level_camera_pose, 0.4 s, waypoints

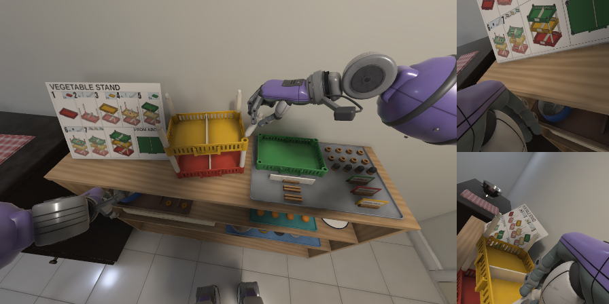R 79 261 333, -33 93 16, -84 -37 41, 6, tips 15 35 124, 24 52 125, 5 60 126, -11 43 56. L -364 487 173, 0 100 0, 70 0 -72, 26, tips 15 -26 124, 24 -67 125, 6 -67 126, -10 -40 66. Base. Head -4 50. Camera 529, 0 76 64, 100 0 0
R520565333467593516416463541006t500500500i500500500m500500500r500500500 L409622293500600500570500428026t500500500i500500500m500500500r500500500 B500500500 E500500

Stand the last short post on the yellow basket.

R519566333466593516416463540000t499515495i499495497m500488495 L409622293499600500569500427026i500501500
